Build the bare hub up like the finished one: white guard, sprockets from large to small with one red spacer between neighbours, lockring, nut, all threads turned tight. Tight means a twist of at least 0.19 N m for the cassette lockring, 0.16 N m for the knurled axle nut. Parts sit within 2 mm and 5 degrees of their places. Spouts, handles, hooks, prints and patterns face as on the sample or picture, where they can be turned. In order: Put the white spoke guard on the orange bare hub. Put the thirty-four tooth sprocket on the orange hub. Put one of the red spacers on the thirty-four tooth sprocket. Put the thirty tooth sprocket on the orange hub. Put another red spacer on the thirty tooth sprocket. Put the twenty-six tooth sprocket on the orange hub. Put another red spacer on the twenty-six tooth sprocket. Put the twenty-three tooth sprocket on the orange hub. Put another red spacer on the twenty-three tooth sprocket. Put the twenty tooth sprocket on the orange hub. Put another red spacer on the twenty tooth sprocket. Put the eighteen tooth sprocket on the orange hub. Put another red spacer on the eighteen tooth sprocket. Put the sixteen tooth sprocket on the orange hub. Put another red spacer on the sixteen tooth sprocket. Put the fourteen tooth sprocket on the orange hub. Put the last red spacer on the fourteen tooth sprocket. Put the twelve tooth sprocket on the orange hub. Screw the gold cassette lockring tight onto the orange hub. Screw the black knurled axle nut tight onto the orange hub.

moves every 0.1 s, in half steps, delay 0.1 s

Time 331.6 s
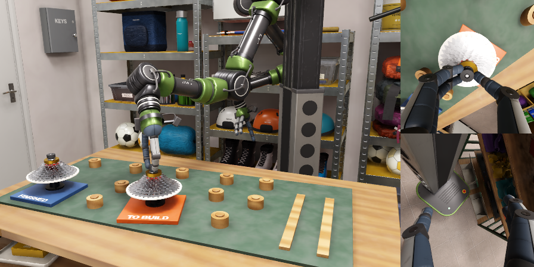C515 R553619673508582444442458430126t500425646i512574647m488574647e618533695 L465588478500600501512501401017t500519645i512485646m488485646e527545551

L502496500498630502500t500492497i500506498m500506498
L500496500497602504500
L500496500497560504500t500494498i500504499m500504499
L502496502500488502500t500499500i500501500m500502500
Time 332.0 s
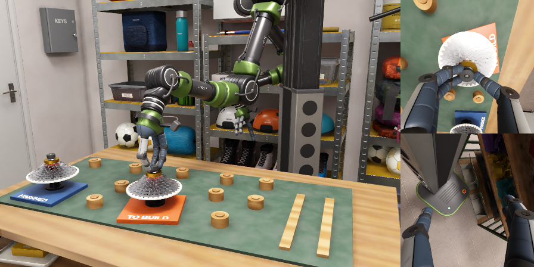C515 R553619673508582444442458430126t500425646i512574647m488574647e618533695 L465588478500600500450500413017t500519645i512485646m488484646e534548553

L502496502500426502500t500501501i500499500m500499500
L502496502500384500500t500503500i500498499m500498499
L502498502500368500500i500498500
L502496500498364500500m500499500
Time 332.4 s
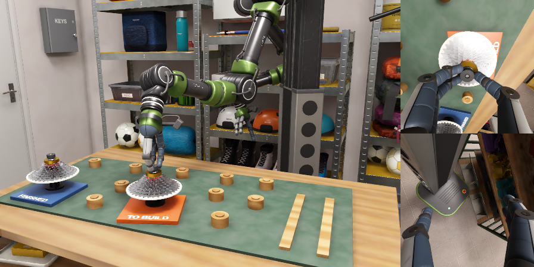C515 R553619673508582444442458430126t500425646i512574647m488574647e618533695 L466588478499600501503501400021t500522645i512483646m488483646e529545552

L502496500498362500500
L502496500498362498500t500499500
L502496502500370498500t500497500i500502500m500502500
L502496502500398498500
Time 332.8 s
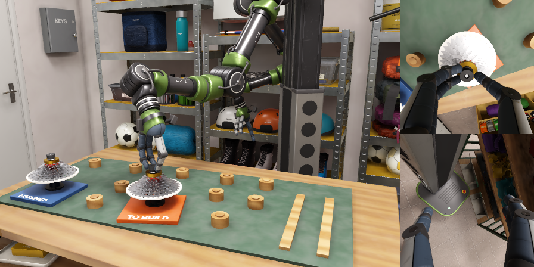C515 R553619673508582444442458430126t500425646i512574647m488574647e618533695 L465588478499600500576501435021t500521645i512483646m488483646e518537545

L504496501500432498500t500501500i500499500m500500501
L504496503500466500500t500499499i500501499m500503499
Lt500496499i500503499m500505498
L502498502t500493498i500506498m500507497
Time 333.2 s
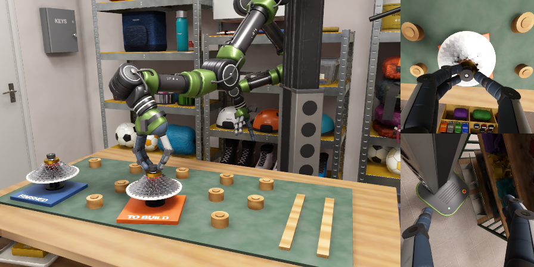C515 R553619673508582444442458430126t500425646i512574647m488574647e618533695 L466588478500600500592500461019t500520644i512484646m488483647e515533542

Lt500495499i500504499m500505498
hold
L502498502500508500500t500497499m500504499
L502498502500546500500
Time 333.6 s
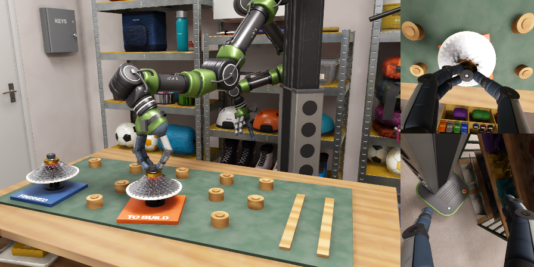C515 R553619673508582444442458430126t500425646i512574647m488574647e618533695 L466588478500600500592500460017t500519644i512485646m488484646e515533542

L502498502500590500500
L502498502500622500500
L502498502498634500500t500496499i500504499m500504499
L502498500498636502500t500495499m500505499
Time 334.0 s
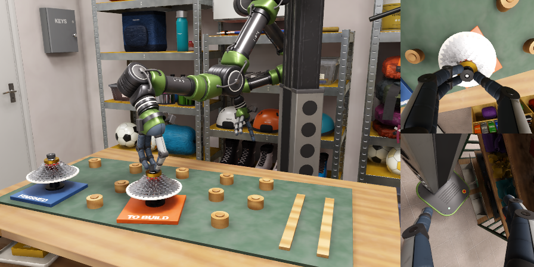C515 R553619673508582444442458430126t500425646i512574647m488574647e618533695 L465588478500600501550501414017t500519644i512485646m488485646e522541548

L502498500498636502500t500494498i500505499
L502500502498634502500i500504499
L500498502498630502500t500493498i500505499m500506498
L500498500498602502500
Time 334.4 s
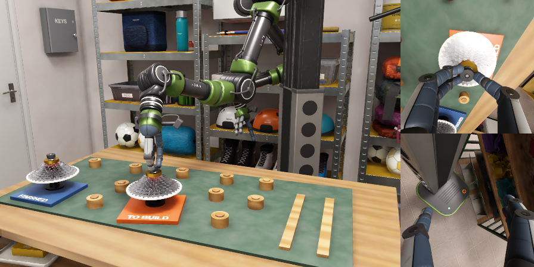C515 R554619673508582444442458430126t500425646i512574647m488574647e618533695 L465588478500600501471501404016t500519644i512486646m488485646e532547553

L500498500498560502500t500495499i500504499m500504499
L502498502500488500500t500499500i500501500m500501500
L502500502500424500500t500501500i500499500m500499500
L502500502500382500500t500502500i500498500m500498500
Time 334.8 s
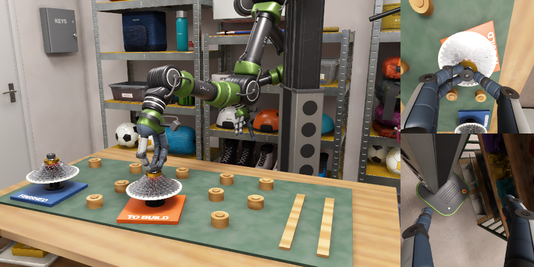C515 R554619673508582444442458430126t500425646i512574647m488574647e618533695 L465588478500600501464501407018t500520645i512485646m488484647e533547553

L502500500500366500500
L502498500498362500500
L502496500498362498500
L502496502498364498500
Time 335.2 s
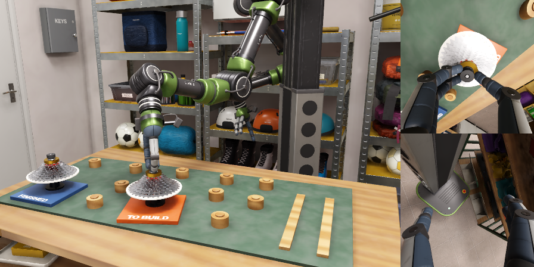C515 R553619673508582444442458430126t500425646i512574647m488574647e618533695 L465589478499600501544501410021t500521645i512483646m488483647e524542549

L502494502498370498500t500498501i500501501m500502500
L504496501498398498500t500497501i500499501
L504496501500440498500t500499499i500501499m500502499
L502496502500512500500t500496498i500504498m500505498
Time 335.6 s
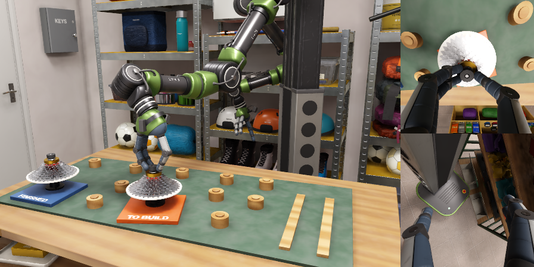C515 R553619673508582444442458430126t500425646i512574647m488574647e618533695 L466588478500600500589500455020t500520646i512483647m488483647e516534542

L502496502500576502500
L502496502500618502500t500496499
L502496502500634500500
L502496502498636500500t500495498
